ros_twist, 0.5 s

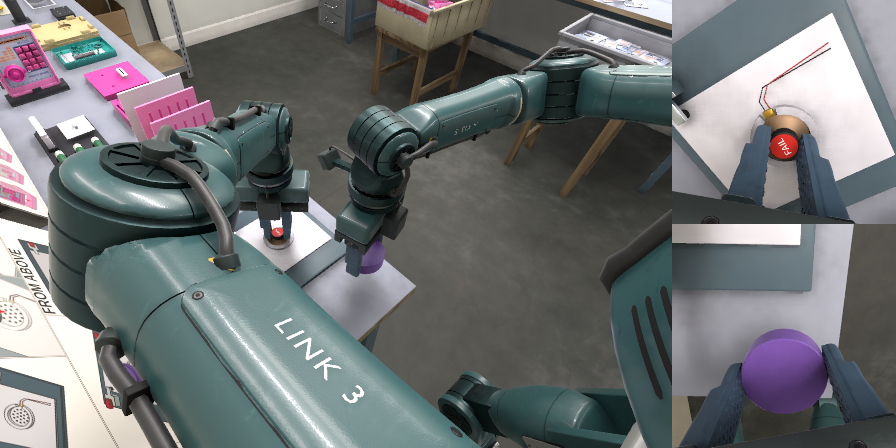R 397 -26 868, -1 0 -100, 22 -98 0, 58. L 544 29 835, 0 0 -100, -70 -71 0, 21. Base. Camera 203 251 1328, 44 -47 -76, -70 -71 4

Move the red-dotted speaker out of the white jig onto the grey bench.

right_twist: {linear: {x: 0.000, y: 0.000, z: 0.000}, angular: {x: 0.00, y: 0.00, z: 0.00}}
right_gripper: {position: 0.048}
left_twist: {linear: {x: 0.000, y: 0.006, z: 0.040}, angular: {x: 0.00, y: 0.01, z: 0.01}}
left_gripper: {position: 0.000}
cmd_vel: {linear: {x: 0.000, y: 0.000}, angular: {z: 0.000}}
